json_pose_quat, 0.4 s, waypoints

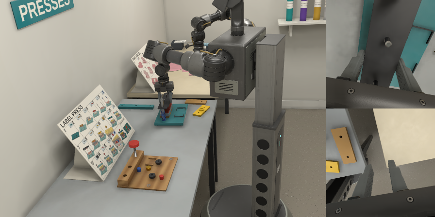R 461 -420 992, 0 0 -100, 27 -96 0, 29. L 524 -42 887, 0 0 -100, -94 -34 0, 55. Base. Camera -508 1626 1759, 48 -76 -43, -86 -49 -9
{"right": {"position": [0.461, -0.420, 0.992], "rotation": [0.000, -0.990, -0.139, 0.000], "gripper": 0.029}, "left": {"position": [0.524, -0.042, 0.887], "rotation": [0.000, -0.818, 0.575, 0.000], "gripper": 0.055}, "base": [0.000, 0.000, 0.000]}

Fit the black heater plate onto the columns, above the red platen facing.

{"left": {"position": [0.523, -0.042, 0.871], "rotation": [-0.001, -0.818, 0.575, -0.002], "gripper": 0.045}}
